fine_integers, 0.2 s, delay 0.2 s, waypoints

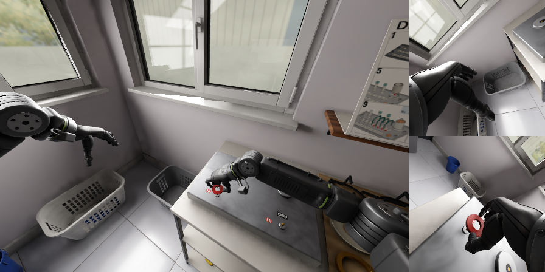R 481 46 881, 0 1 -100, 13 99 1, 26, tips 14 13 91, 13 66 92, 5 37 53, -8 36 47, -18 35 43. L 387 414 1087, 0 0 -100, -100 0 0, 81, tips 13 10 103, 18 -89 104, 3 -90 105, -11 -90 102, -24 -88 86. Base. Camera 139 20 1376, 80 19 -56, 23 -97 0
48057,4599,88146,-2031,-31333,-116,2589,1352,1344,9051,1329,6647,9162,509,3739,5326,-812,3602,4720,-1845,3539,4295,38660,41423,108726,22194,-22226,-14,8060,1264,1037,10329,1773,-8906,10425,335,-8955,10524,-1055,-9011,10210,-2365,-8789,8573,0,0,0

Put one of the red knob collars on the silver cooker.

48079,4872,88129,-2028,-31335,-74,1157,1347,1812,8955,1358,6029,8943,507,3741,5318,-821,3528,4775,-1811,3490,4336,38679,41753,108579,22200,-22203,11,8060,1264,1037,10329,1773,-8906,10425,335,-8955,10524,-1055,-9011,10210,-2364,-8789,8573,0,0,0
